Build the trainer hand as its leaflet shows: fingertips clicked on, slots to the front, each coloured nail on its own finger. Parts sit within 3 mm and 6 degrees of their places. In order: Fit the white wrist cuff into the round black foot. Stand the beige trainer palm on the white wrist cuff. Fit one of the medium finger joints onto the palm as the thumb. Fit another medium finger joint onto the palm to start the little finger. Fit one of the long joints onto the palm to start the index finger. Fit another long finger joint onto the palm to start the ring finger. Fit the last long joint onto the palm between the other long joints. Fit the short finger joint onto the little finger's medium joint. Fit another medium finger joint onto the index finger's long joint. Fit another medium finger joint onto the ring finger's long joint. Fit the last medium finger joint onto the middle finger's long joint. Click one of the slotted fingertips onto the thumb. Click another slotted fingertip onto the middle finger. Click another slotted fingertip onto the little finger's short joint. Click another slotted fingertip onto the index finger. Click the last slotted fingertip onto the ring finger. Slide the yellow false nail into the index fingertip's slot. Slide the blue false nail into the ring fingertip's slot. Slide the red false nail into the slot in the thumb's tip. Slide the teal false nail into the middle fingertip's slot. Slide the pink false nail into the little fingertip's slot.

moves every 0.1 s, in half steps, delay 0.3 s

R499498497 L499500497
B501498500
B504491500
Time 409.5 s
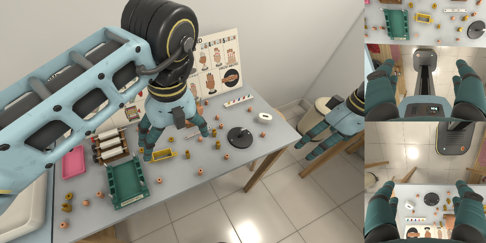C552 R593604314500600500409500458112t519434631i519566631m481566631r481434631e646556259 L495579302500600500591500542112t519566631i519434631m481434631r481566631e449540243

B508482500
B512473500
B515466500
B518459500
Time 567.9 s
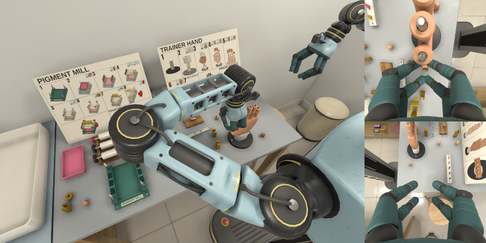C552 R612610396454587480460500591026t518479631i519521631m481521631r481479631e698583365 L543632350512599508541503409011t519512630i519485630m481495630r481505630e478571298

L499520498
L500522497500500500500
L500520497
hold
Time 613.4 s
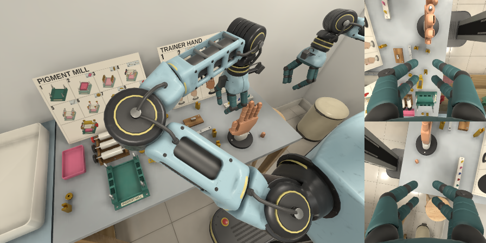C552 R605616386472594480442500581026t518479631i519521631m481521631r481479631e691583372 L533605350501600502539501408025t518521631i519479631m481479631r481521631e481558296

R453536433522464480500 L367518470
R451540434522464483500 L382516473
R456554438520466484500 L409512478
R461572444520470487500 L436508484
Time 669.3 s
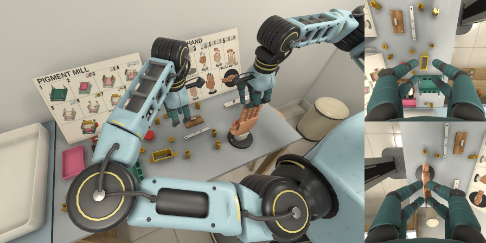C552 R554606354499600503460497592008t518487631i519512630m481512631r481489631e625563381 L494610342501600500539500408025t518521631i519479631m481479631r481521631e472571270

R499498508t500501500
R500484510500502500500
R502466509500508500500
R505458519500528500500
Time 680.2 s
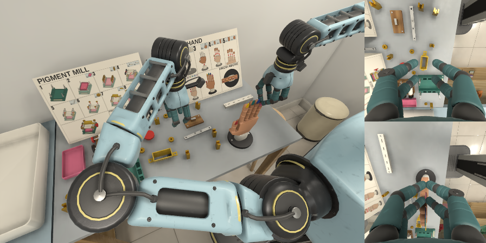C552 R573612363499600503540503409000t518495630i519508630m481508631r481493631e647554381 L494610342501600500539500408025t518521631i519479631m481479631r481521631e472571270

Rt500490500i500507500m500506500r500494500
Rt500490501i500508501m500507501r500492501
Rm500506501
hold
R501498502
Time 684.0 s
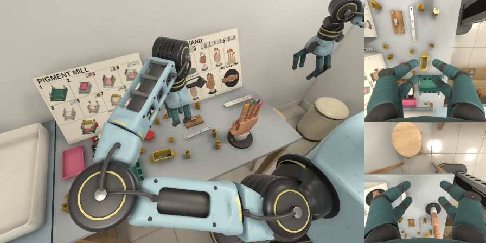C552 R619610399500600500540500409050t518467631i519533631m481533631r481467631e689570372 L495610342501600500539500408025t518521631i519479631m481479631r481521631e472571270

R388486410t500506498i500491497m500490497r500510497e405452531
R387486408t500504500i500495500m500495500r500505500e397452527
R387486408i500496500
R389486407t500500501i500500501m500500501r500499501
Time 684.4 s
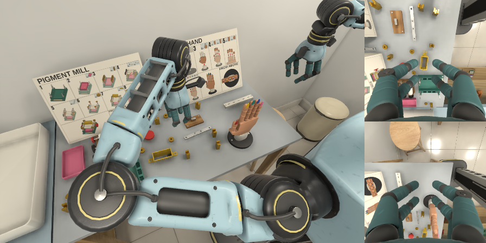C552 R605608388501600501541500409023t518481631i519520631m481520631r481480631e679563376 L495610342501600500539500408025t518521631i519479631m481479631r481521631e472571270

R398486415t500507498i500490497m500490497r500511496
R411490425t500501500i500499501m500499500r500501500
R436500444i500500501
R459510464
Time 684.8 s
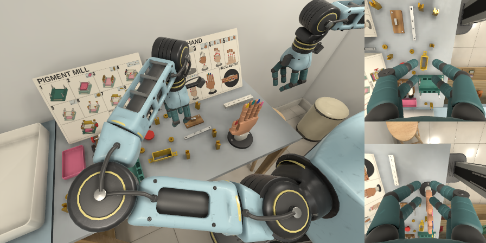C552 R586605373501600501541500409016t518484631i519516631m481516631r481484631e662556380 L495610342501600500539500408025t518521631i519479631m481479631r481521631e472571270

R481510482
R494506492
Rr500499500
hold
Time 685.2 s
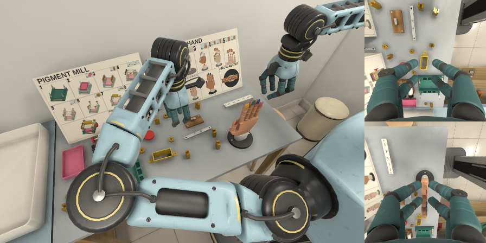C552 R574605363501600500541500409012t518486631i519514631m481514631r481486631e649552380 L494610342501600500539500408025t518521631i519479631m481479631r481521631e472571270

hold
R502510499
R504522499
R504528499
R504528499
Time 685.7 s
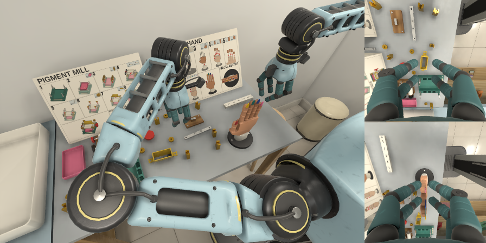C552 R573606362500600500540500409013t518486631i519514631m481514631r481485631e647552380 L494610342501600500539500408025t518521631i519479631m481479631r481521631e472571270

R504526499
R504522499
hold
hold
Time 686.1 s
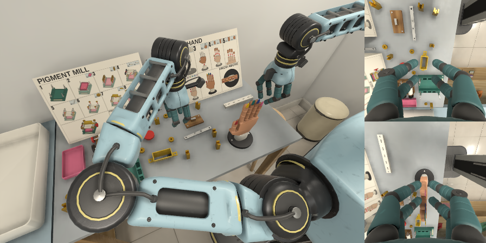C552 R573610363500600500541500409013t518486631i519514631m481514631r481485631e647554381 L494610342501600500539500408025t518521631i519479631m481479631r481521631e472571270

R502502499
Rt500505500i500495500m500496500r500505500
hold
Rt500505500i500495500m500495500r500505500
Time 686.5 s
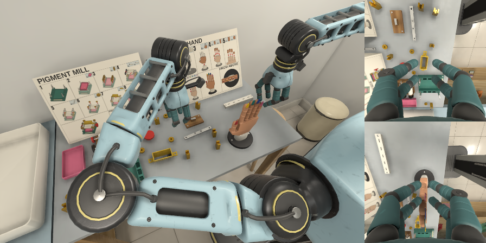C552 R573612363500600500541500409013t518486631i519514631m481514631r481485631e647555382 L494610342501600500539500408025t518521631i519479631m481479631r481521631e472571270

Rt500505500i500495500m500495500r500505500
Rt500505500i500495500m500495500r500505500
Rt500504500i500495500m500495500r500505500
Rt500501499i500498499m500499499r500502499
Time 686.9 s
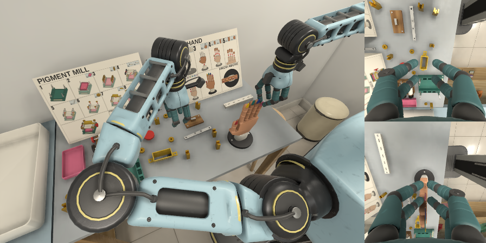C552 R573613363500600500541500409004t518490631i519510631m481511631r481489631e647555382 L494610342501600500539500408025t518521631i519479631m481479631r481521631e472571270

Rt500503498i500495497m500496497r500505497
hold
Rm500496498
Rr500504498
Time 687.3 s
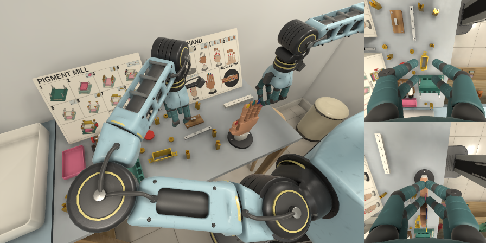C552 R573613363500600500541500409000t518494632i519507632m481508632r481492632e647555382 L494610342501600500539500408025t518521631i519479631m481479631r481521631e472571270

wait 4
R504500499
hold
hold
R502498499
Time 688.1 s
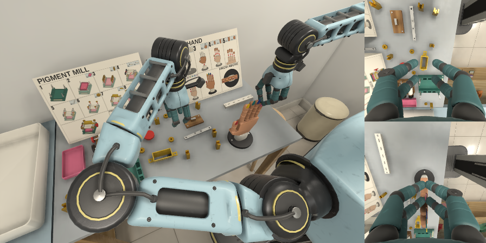C552 R573613363500600500541500409000t518494631i519507631m481508630r481493631e647555382 L494610342501600500539500408025t518521631i519479631m481479631r481521631e472571270

Rt500502499
hold
hold
Ri500497499
hold
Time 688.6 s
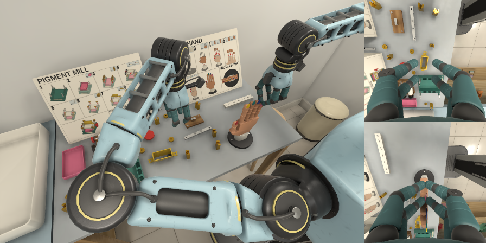C552 R573613363500600500541500409000t518494631i519507631m481508630r481493631e647555382 L494610342501600500539500408025t518521631i519479631m481479631r481521631e472571270

Rt500501499m500497499r500503499
Rt500497500i500502500m500501500r500499500
Rt500492500i500507500m500505500r500494500
Rt500492500i500509500m500507500r500493500
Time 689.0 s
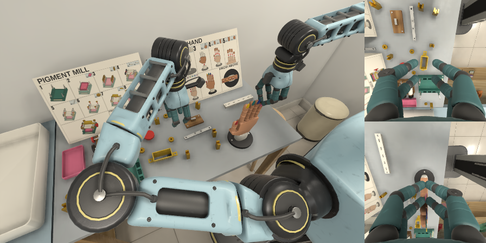C552 R573613363500600500541500409000t518494631i519507631m481508630r481493631e647555382 L494610342501600500539500408025t518521631i519479631m481479631r481521631e472571270

Ri500507500r500494500
Ri500503500
R504490499
R507470502
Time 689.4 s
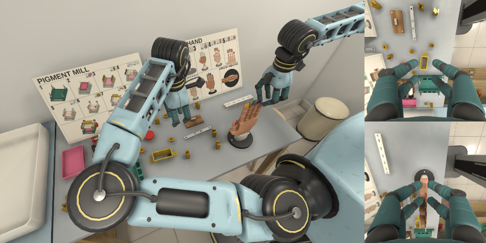C552 R573613363500600500541500409011t518486631i519513631m481512630r481487631e647555382 L494610342501600500539500408025t518521631i519479631m481479631r481521631e472571270

R524458514e527486492
R555460538
R585474563
R609492580
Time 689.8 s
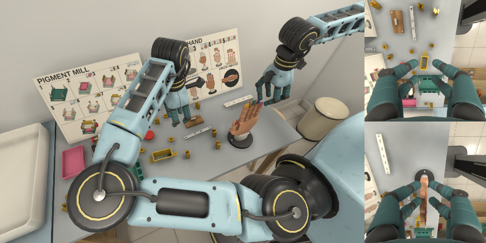C552 R573611363500600500541500409014t518485631i519515631m481515630r481485631e648554381 L494610342501600500539500408025t518521631i519479631m481479631r481521631e472571270

R618504588t500488500i500512500m500512500r500488500
R622510590t500477500i500523500m500523500r500477500
R622512590
R622512590t500488500m500514500
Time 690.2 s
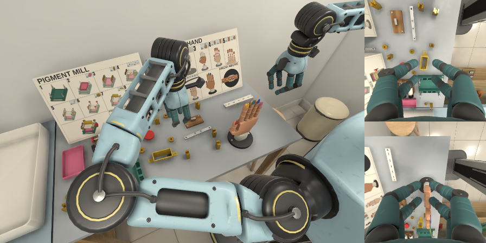C552 R586606373499600500541500409015t518484631i519515631m481515630r481485631e660555380 L494610342501600500539500408025t518521631i519479631m481479631r481521631e472571270

R619512587r500494500e586542463
R610512579
R593510567
R569508550
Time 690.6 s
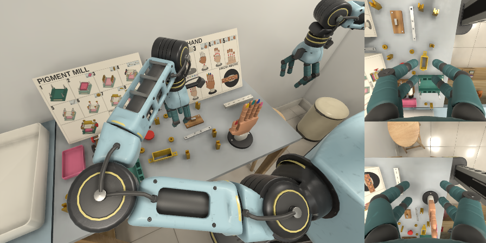C552 R605608388499600500541500409058t518463631i519536631m481536631r481464631e679564377 L495610342501600500539500408025t518521631i519479631m481479631r481521631e472571270

R547506534
hold
hold
hold
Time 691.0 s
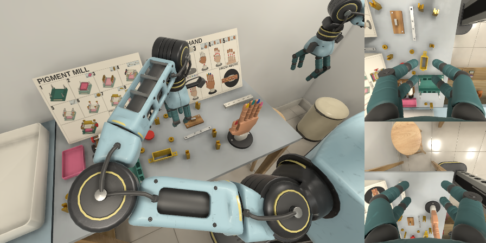C552 R619610399499600500541500409059t518462631i519538631m481538631r481462631e689569371 L495610342501600500539500408025t518521631i519479631m481479631r481521631e472571270

hold
hold
hold
hold
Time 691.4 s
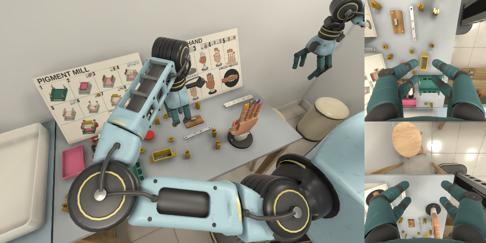C552 R621610400500600500541500409059t518462631i519538631m481538631r481462631e690571371 L495610342501600500539500408025t518521631i519479631m481479631r481521631e472571270

hold
hold
hold
hold
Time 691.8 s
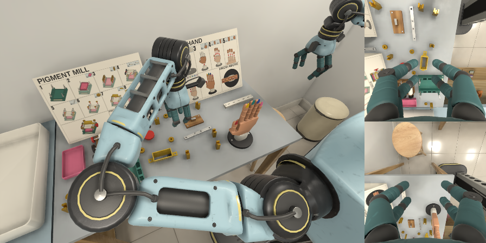C552 R621610400500600500540500409059t518462631i519538631m481538631r481462631e690570371 L495610342501600500539500408025t518521631i519479631m481479631r481521631e472571270

hold
hold
hold
hold
